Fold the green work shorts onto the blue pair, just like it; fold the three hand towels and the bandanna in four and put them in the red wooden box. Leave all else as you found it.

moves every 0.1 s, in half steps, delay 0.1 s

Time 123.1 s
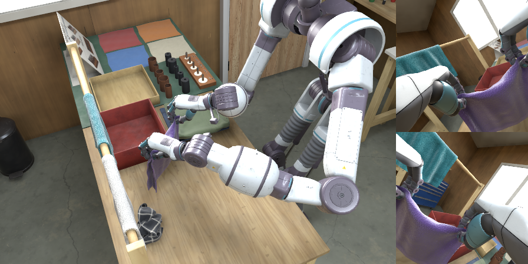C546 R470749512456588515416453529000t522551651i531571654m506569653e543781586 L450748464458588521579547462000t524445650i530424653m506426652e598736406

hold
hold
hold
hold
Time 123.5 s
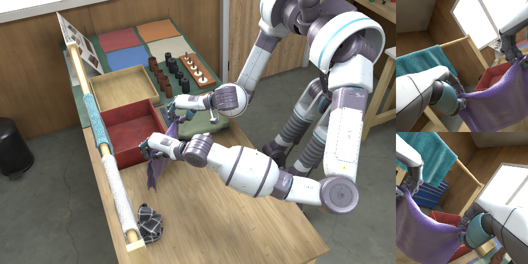C546 R470749512456588515416453529000t522551651i531571654m506569653e543781586 L450748464458588521579547462000t524445650i530424653m506426652e598736406

hold
hold
hold
hold
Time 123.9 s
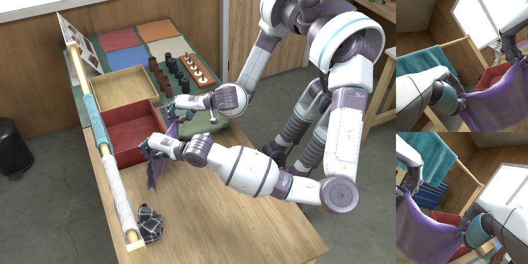C546 R470749512456588515416453529000t522551651i531571654m506569653e543781586 L450748464458588521579547462000t524445650i530424653m506426652e598736406

hold
hold
hold
hold
R504512497 L503512495
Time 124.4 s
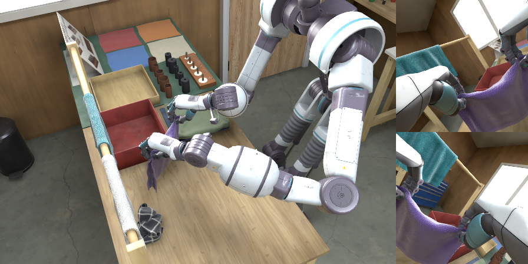C546 R470749512456588515416453529000t522551651i531571654m506569653e543781586 L450748464458588521579547462000t524445650i530424653m506426652e598736406

R510524494 L505524489
R517538489 L512538481
R523540485 L518542478500502500500
R529544483501500503500 L525546477
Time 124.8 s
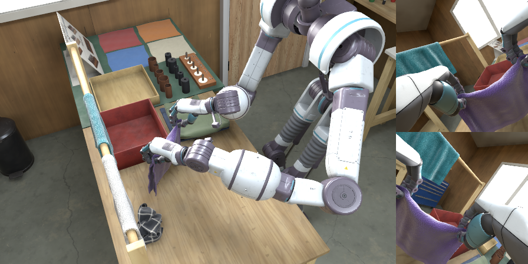C546 R473756510456589515416453529000t522551651i531571654m506569653e547783587 L452755461458588521579547461000t524445650i530424653m506426652e602737406

R533544483e529512510 L532544478
R536542483501500503500e527510509 L535540480502500501500
R540542483e528510507 L539540482501500503500
R540540483501500503500 L540540483501500503500
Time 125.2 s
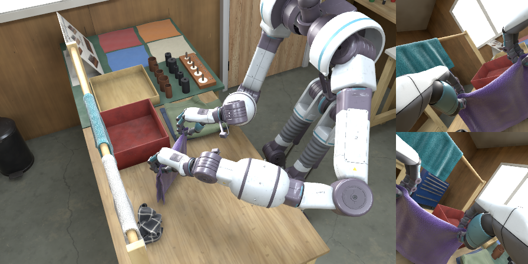C546 R479763507454588515417452528000t522551651i531571654m506569653e552784588 L458762457458588522579548461000t524445650i530424653m506426652e608737404

R540536483 L542538483501500503500e549490487
R540536483501500503500e553512493 L542536483
R540536483e570514486 L544536484501500503500
R543540482501500503500e565512491 L542538483503500504500
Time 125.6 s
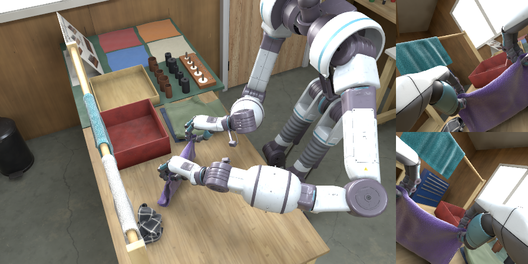C546 R488772503453587516418450528000t522551651i531571654m506569653e563787588 L467771454456587522578549462000t524445650i530424653m506426652e620735402

R542538483503500504500 L542538483
R540538483503500504500 L540538483501500503500
R540538483501500503500 L540540484501500503500
R540538483501500503500 L540540483503500504500
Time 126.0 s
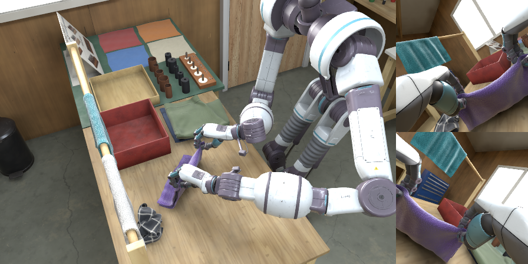C546 R496779500451585517419448528000t522551651i531571654m506569653e571789588 L476779451454586523577552462000t524445650i530424653m506426652e629734401

R540540483503500504500 L541538481
R540538483e521502499 L541538481501500503500
R540540483501500503500e521502499 L539538482501500503500
R540538483501500503500e521502498 L540540483501500503500
